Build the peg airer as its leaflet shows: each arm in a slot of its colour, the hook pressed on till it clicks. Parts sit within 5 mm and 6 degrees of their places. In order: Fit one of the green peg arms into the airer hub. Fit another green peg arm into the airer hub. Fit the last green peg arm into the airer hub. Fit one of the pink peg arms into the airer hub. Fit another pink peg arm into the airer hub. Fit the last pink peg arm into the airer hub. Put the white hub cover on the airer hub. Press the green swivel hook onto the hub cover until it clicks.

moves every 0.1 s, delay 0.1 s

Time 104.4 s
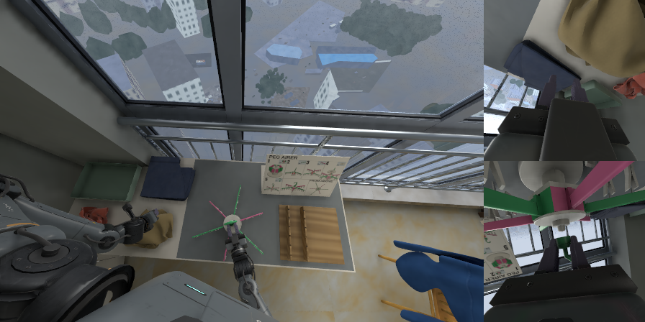C567 R490719257472542587405500469025e547642150 L392709266480591537412500453032e361584264 E522567

hold
R499500500
hold
hold
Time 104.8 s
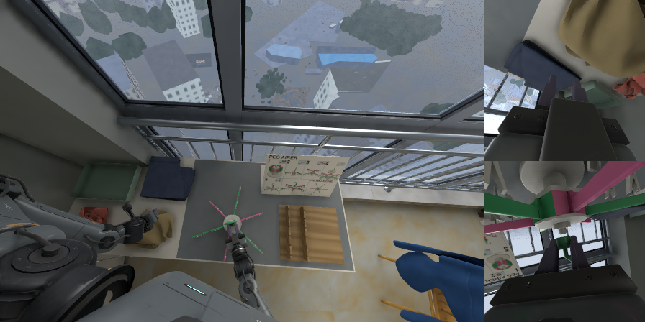C567 R490720257472542586405500469025e547643151 L392709266480591537412500453032e361584264 E522567

hold
R500501500
R500503499
R500504499
R500504500
R500504500
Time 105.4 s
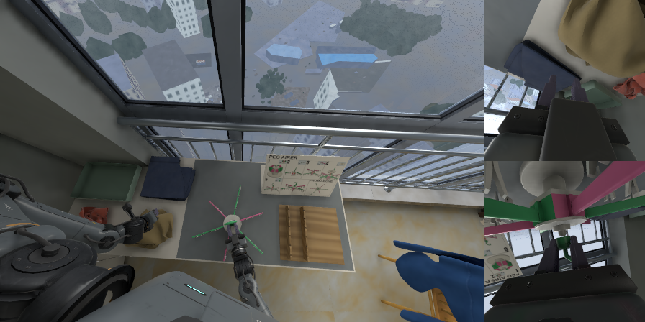C567 R490721257472542586405500469025e547643151 L392709266480591537412500453032e361584264 E522567

R500505500
R500506500
R500506500
R500506500
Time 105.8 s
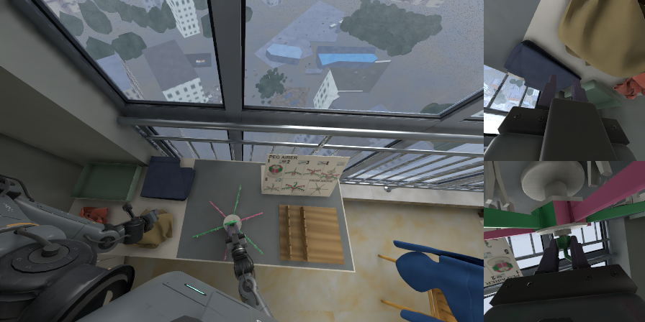C567 R490723257472542586405500469025e546643152 L392709266480591537412500453032e361584264 E522567

R500508500
R500511500
R501512499
R500512500
